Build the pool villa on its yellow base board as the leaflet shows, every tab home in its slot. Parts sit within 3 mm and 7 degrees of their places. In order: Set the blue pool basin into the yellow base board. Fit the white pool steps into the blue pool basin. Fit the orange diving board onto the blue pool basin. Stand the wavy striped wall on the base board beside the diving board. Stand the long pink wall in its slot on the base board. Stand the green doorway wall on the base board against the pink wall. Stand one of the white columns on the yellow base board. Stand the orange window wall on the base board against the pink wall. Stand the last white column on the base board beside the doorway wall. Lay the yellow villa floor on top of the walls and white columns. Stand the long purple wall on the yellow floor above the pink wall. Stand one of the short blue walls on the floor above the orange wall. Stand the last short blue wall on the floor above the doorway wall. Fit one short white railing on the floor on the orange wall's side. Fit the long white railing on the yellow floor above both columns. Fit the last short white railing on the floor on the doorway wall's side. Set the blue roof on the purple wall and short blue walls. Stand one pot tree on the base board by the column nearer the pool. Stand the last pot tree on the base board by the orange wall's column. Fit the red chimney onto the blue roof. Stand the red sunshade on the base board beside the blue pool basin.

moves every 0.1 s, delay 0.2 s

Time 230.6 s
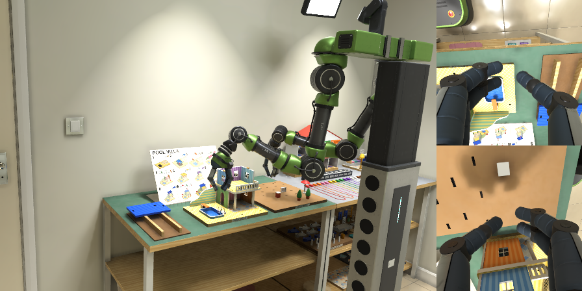C511 R580629740506599490554488416017t500482645i512516646m488517647e666582702 L505616628500600500409500459018t500518646i512483647m488483647e602590630

R542531555500500500500
R541531555
R540530553
R534529545500500499500
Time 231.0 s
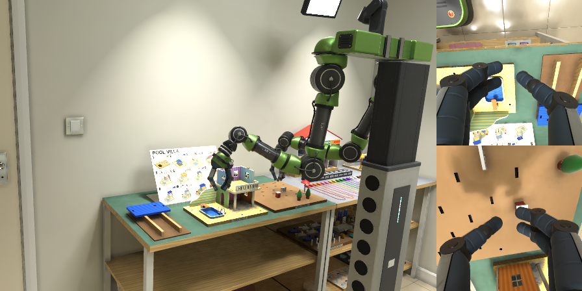C511 R593639757506599489554488417017t500482645i512516646m488517647e673585705 L505616628500600500409500459018t500518646i512483647m488483647e602590630

R527527534
R518519521
R510511511
hold
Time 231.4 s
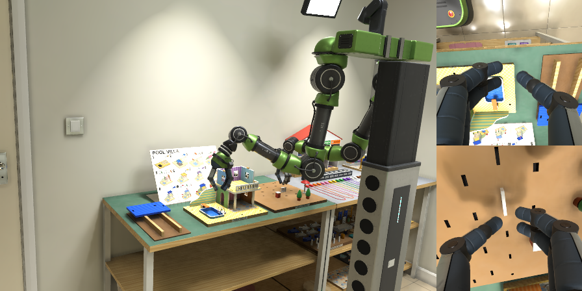C511 R603648770507599489553487417017t500482645i512516646m488517647e677585708 L505616628500600500409500459018t500518646i512483647m488483647e602590630

hold
hold
hold
R501507499500499501500
R501515499
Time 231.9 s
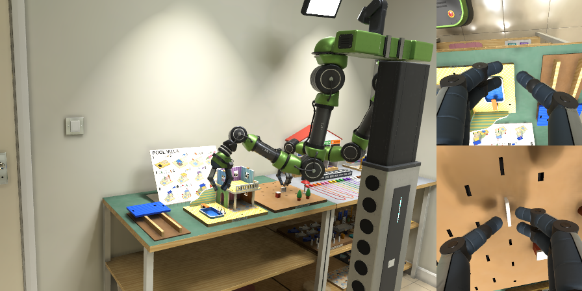C511 R605650771507599489553487417017t500482645i512516646m488517647e678585709 L505616628500600500409500459018t500518646i512483647m488483647e602590630

R501520499
R501520499t500503500i500497500m500495499
R501515499t500504500i500496500
R501510499t500504501m500495500
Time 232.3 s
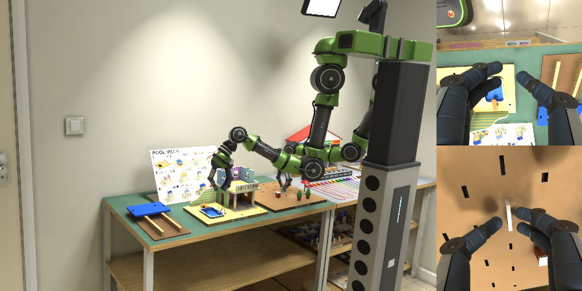C511 R604654771507599489554487417017t500482645i512516646m488517647e678585709 L505616628500600500409500459018t500518646i512483647m488483647e602590630

R501504499t500504500i500496500m500496500
R501500500t500505500i500496500m500496500
R501496500t500506500i500496501m500495500
R501494500t500505500i500496500m500495500
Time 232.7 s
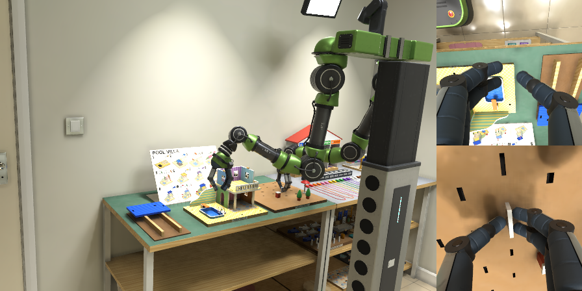C511 R604657771507599489554487417007t500487646i512512646m488511647e677585709 L505616628500600500409500459018t500518646i512483647m488483647e602590630

R501492500t500500499i500495500m500499500
R501490500t500504497i500497498m500497498
R502488500t500511495i500493497m500493497
R502487499t500517492i500490495m500489495
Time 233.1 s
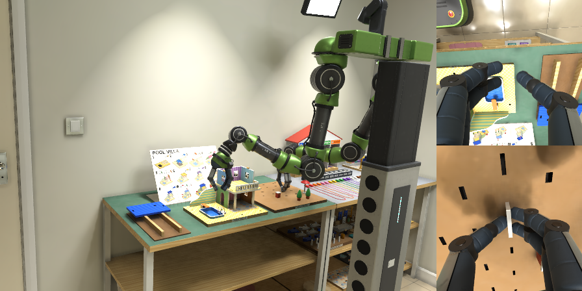C511 R604655771507599489554487417002t500489646i512509647m488509647e677585709 L505616628500600500409500459018t500518646i512483647m488483647e602590630

Ri500489495m500488495
R501494499m500487494
R501497500
hold
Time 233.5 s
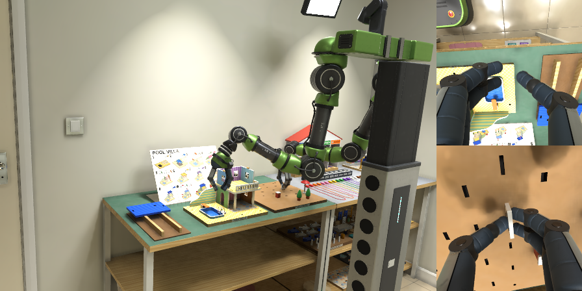C511 R605652771507599489554487417000t500492644i512508646m488508646e678585709 L505616628500600500409500459018t500518646i512483647m488483647e602590630

hold
hold
R513493494501508500500
R524488488501516500500
R535483483501523500500
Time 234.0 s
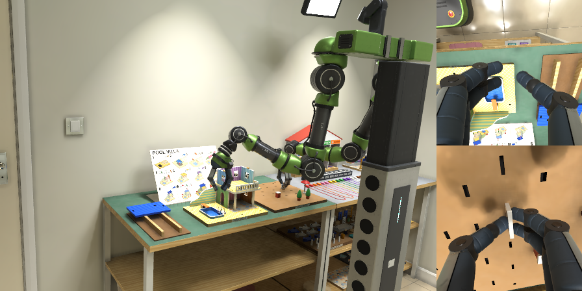C511 R604652771507599489554487417000t500492644i512508646m488508646e678585709 L505616628500600500409500459018t500518646i512483647m488483647e602590630

R539480481500526500500
R540479481500527500500
R540479481500527500500
R540480482500527500500
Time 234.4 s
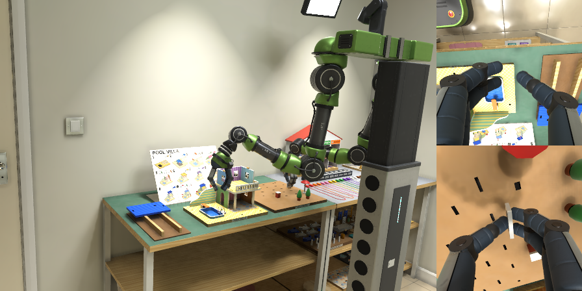C511 R614647766504599489534488407000t500492644i512508646m488508646e685588704 L505616628500600500409500459018t500518646i512483647m488483647e602590630

R541480483500527500500t500513494i500488494
R542479485500527500500
R543479488500527500500
R543479491499527499500
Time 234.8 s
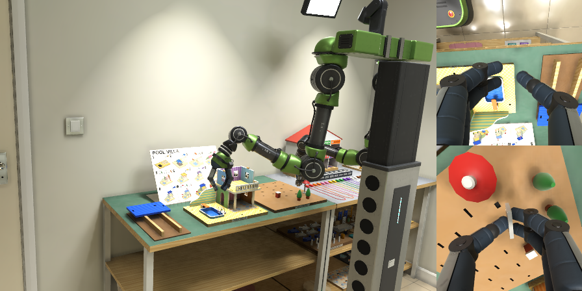C511 R625641760500599488507488401000t500492644i512508646m488508646e693590697 L505616628500600500409500459018t500518646i512483647m488483647e602590630

R544479495499527499500
R544478498499527499500
R544478502500527499500
R544479506500527499500
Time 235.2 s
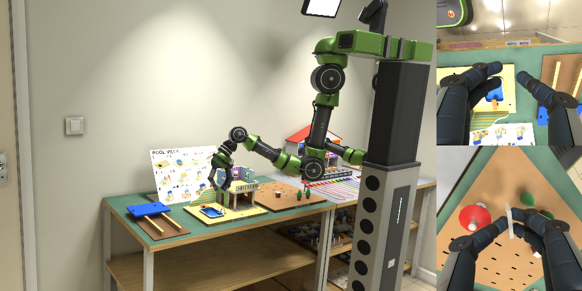C511 R638635757497599488479488403000t500492645i512508646m488508646e700590692 L505616628500600500409500459018t500518646i512483647m488483647e602590630

R543479509500527499500
R543480511500527500500
R542480513500527500500
R542480515500527500500
